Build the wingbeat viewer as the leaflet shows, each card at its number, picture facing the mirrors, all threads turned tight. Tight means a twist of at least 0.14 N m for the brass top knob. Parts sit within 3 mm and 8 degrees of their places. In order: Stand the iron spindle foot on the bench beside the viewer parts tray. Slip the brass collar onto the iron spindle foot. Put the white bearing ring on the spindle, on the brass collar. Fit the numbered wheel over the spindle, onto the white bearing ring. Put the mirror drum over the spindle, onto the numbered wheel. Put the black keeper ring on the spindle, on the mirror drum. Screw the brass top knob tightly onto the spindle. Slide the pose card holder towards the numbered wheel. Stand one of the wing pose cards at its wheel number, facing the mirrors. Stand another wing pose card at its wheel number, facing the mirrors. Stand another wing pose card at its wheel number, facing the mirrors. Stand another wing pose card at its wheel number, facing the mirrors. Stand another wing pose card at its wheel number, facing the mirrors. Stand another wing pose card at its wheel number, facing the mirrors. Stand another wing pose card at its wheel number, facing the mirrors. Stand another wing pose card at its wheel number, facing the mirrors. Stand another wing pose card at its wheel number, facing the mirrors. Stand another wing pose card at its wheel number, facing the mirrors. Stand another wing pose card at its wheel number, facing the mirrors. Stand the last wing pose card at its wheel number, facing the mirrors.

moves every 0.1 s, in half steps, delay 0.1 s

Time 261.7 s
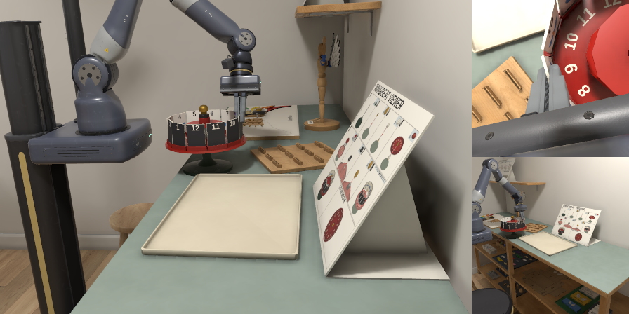C517 R501567562494591460401500515002e447452584

hold
R499498498500500500510
R499498498500500500507
R498500501500500500516
R498500501
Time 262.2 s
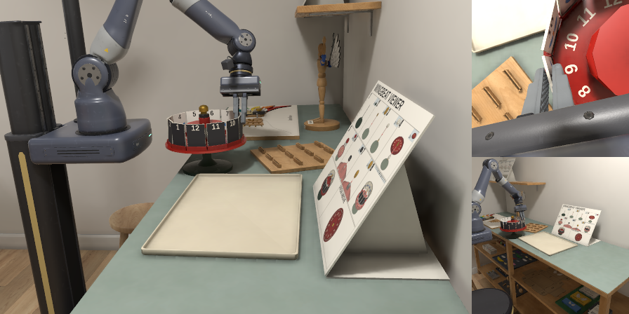C517 R502567562494591460401500515008e447452584

hold
hold
hold
hold
hold
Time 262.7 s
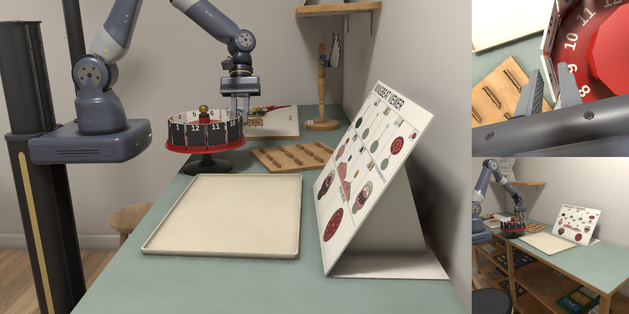C517 R501567562494591460401500515021e447452584

R499480498
R499456498
R497430499
R494416497
R473420488
